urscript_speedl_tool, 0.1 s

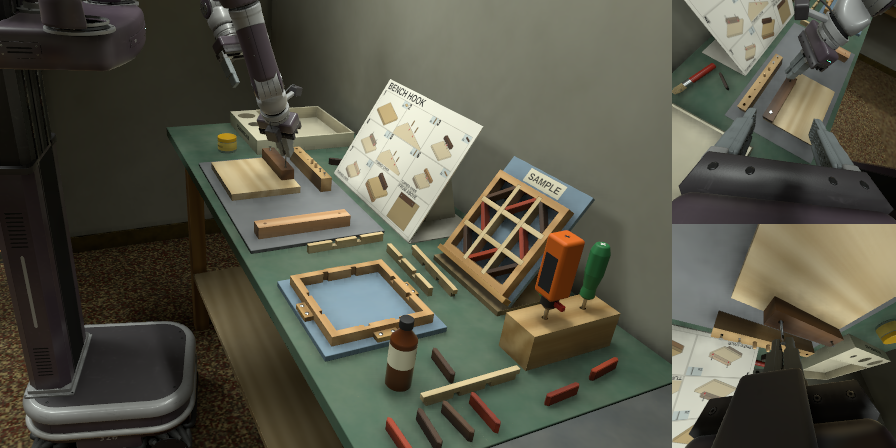R -94 537 1457, 19 87 46, -93 0 37, 6. L -214 395 1604, 46 74 -49, -72 0 -69, 75. Base. Camera 637, 3 45 89, 100 -6 0

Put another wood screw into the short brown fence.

speedl(in_tool([0.020, 0.008, 0.023, 0.00, 0.00, 0.00]), a=5) # right
rq_move(254) # right
speedl(in_tool([-0.029, -0.005, 0.012, -0.03, 0.03, -0.27]), a=5) # left
rq_move(53) # left
set_base([0.000, 0.000, 0.00])
